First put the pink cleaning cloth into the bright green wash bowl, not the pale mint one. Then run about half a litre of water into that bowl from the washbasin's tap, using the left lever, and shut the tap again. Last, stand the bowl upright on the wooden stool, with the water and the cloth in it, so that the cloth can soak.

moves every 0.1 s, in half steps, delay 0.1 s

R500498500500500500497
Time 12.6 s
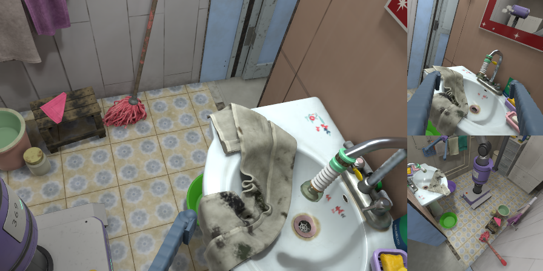C556 R529640285562526574579478442190e436512240

R501498512496498498500
R502498528490498497495
R505500552482496495500
R508500571474492492494
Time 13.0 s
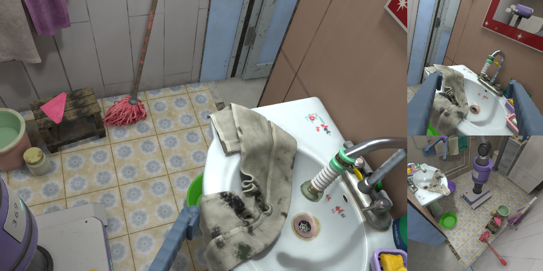C556 R529640289561529573579474444182e436511243

R509502583470490492500
R505502586468488492495
R503502586467486490500
R501502584467484490495
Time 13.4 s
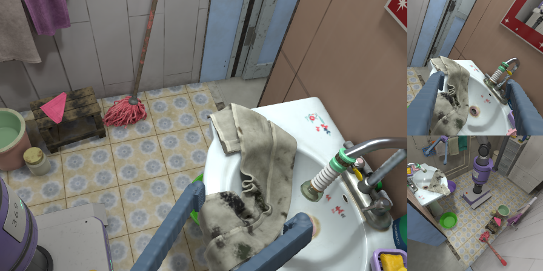C556 R531641307558541570581458458171e435501260

R497502584468484492500
R495500580470484492495
R492500576470482492500
R492500576468480492495
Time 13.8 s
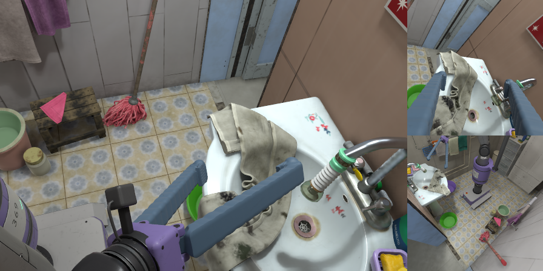C556 R530642325553554566581445480161e430491280

R490500572470480492500
R486500573470480492496
R484500569472480492500
R482498569472478492495
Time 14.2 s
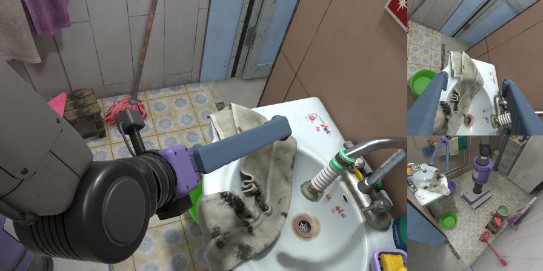C556 R528643341547566559579439506152e421485297

R484500565474478492500
R482502565474476492496
R480500565474476492500
R478500563474476494496
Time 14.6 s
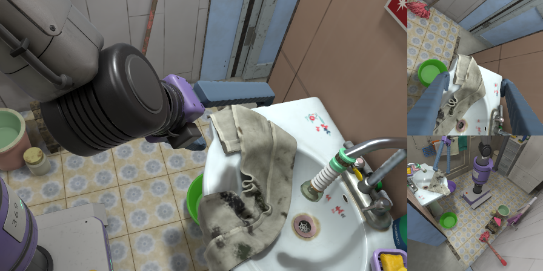C556 R524644355541575552572439532143e412482308

R476498561474474494500
R476500559476474495496
R474502559478474495500
R474502559478472495496
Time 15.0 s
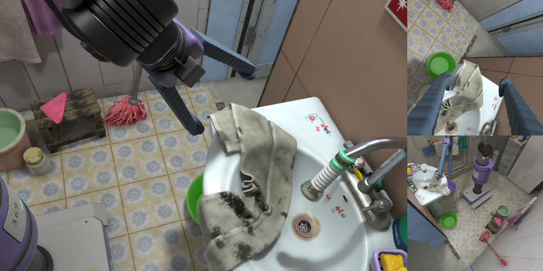C556 R519645368536583542561445556135e405480315

R472506558478472495500
R470510560478472495496
R468512562480470495500
R468516562482470495495
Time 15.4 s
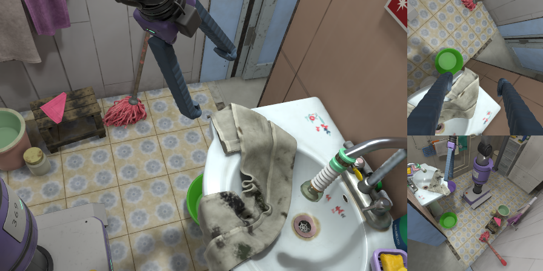C556 R513647382532589534545455577127e403480320

R466524562482470495500
R464528566482468495496
R462532566484468497500
R458538568486466497495
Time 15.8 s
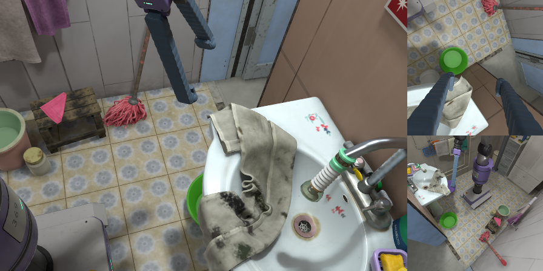C556 R506653395528592526525466591118e406481328

R456546572486466495500
R451552575488466495496
R449556575490466497500
R448562571494468498496
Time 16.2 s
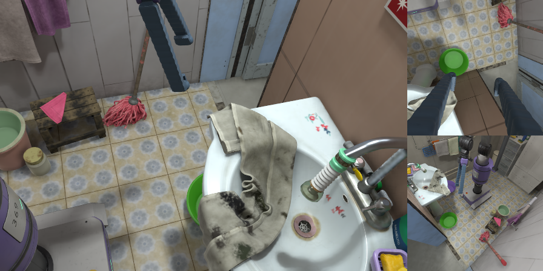C556 R496664411526594522500477597109e411484339

R448566569496468498500
R448570567498470498497
R448570565498472498500
R446572565500474498496
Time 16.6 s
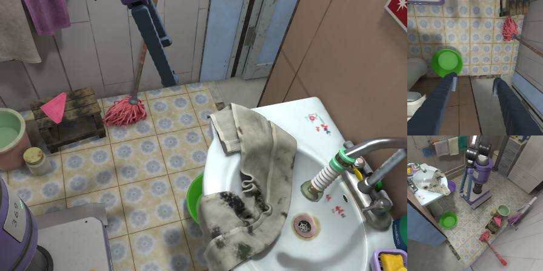C556 R486679425523595523478482596102e418489354

R444572563500474498500
R444572561500474498497
R440572561500474498500
R434572560500474496496
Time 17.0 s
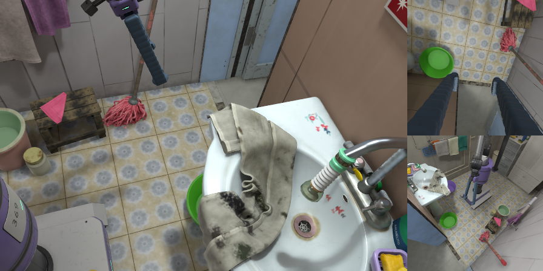C556 R475695438520595525459485590095e423497370

R430574560500474496500
R428572558500474496497
R431570556500474496500
R433570552500474496496
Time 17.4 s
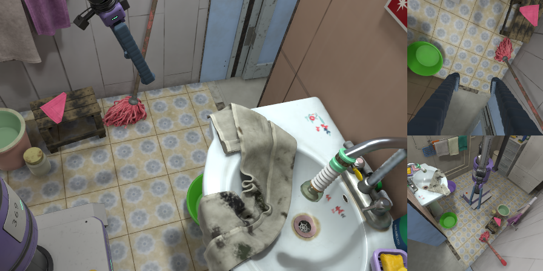C556 R462711450518594528442487580088e425508387

R433570550500474498500
R433570548500474498497
R431570546502474498500
R429570544502474498496
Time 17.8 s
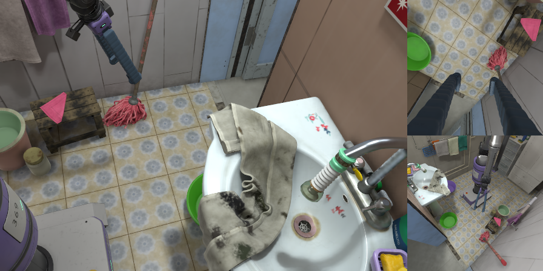C556 R447728460515594529427490568081e422520405

R430570540500474498500
R430570538500474498497
R428568538502474498500
R428568536502476498497
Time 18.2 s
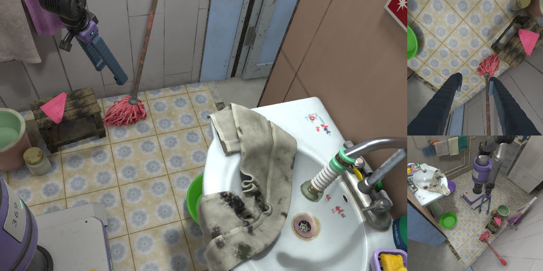C556 R432743469512594531415493553074e416534420

R428566532500476498500
R434560528500478498500
R449546519502482498500
R461532514502488500500
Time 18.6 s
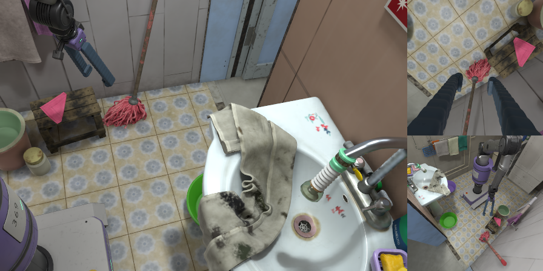C556 R417758476509594532408496538071e408548433

R477516509502492500500
hold
hold
hold
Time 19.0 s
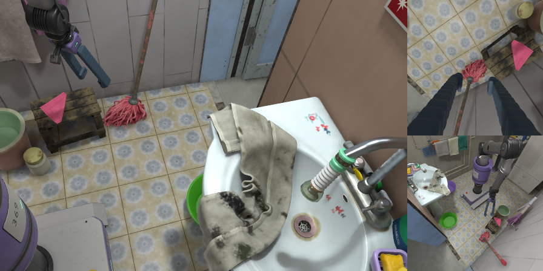C556 R414761477508594533406496534071e404554436

hold
hold
hold
R500494500
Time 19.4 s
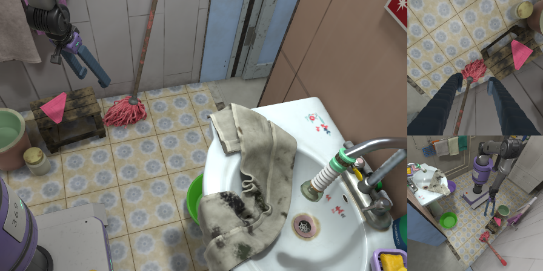C556 R414761477507594533406495534071e405553436

hold
hold
hold
R486510503500498500500
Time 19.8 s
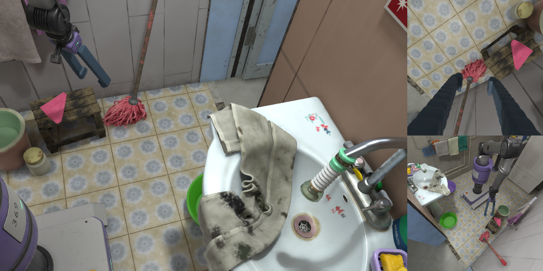C556 R414761477507594533406495534071e405553436

R471522508500494500497
R455536515500488498500
R441546517500486498500
R431556518500484498500
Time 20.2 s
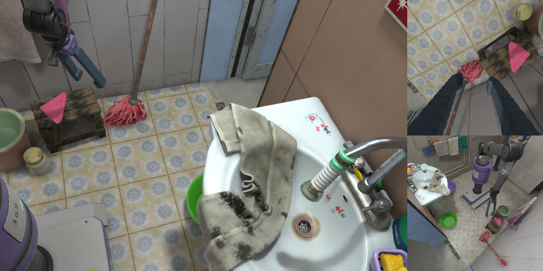C556 R407767480506594534404496528068e401558439

R425560518500482500500
R423560515500482500500
R423562515502482500497
R423560513502482500500
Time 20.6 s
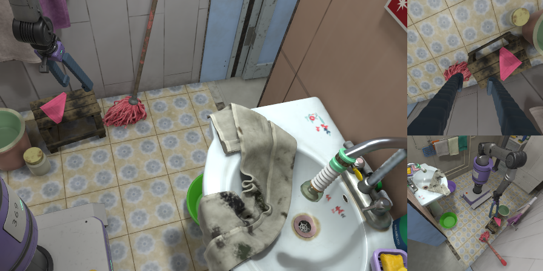C556 R391781483503594533401498516068e389570446

R421560509502482500497
R421562507502480500500
R422562505500480500500
R425560508500482500500
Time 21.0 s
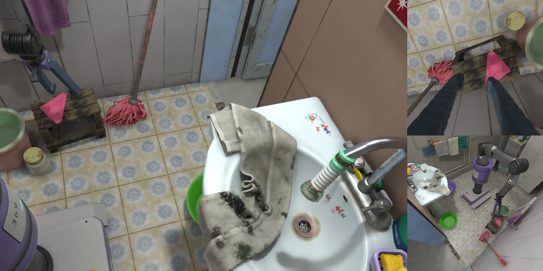C556 R372796485499594533400499500064e373588452

R425562508502484500500
R438564506502486500500
R449566509502488500500
R461568514502490500500
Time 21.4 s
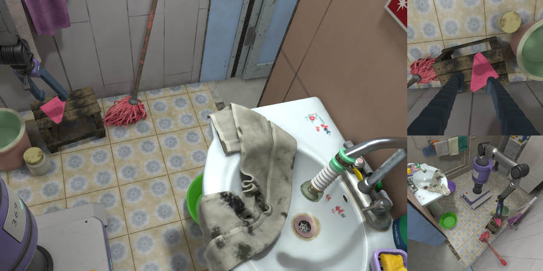C556 R358811487497594533401500490064e362603454

R471568518
R481566521502496502500
R489560519
R495546516
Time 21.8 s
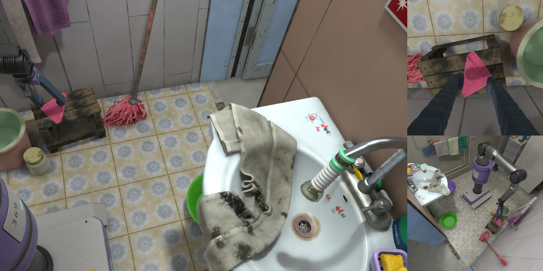C556 R353824491496594533401500486064e359614454

R497532512
R500514506
hold
hold
